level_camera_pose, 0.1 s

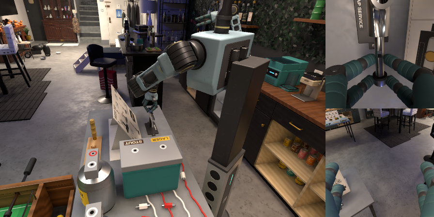R 251 97 1403, -90 35 25, 29 7 95, 112, tips 19 -66 131, 19 66 131, -19 66 131, -19 -66 131. L -66 631 1111, -14 99 -2, -96 -14 -23, 7, tips 19 11 130, 19 -12 130, -19 -15 131, -19 16 131. Base. Camera 735, 2 49 87, 100 -4 0
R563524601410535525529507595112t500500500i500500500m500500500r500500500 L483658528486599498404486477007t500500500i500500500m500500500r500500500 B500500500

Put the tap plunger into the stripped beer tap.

L484658526486599498404485477000t500492497i500515493m500518492r500481491
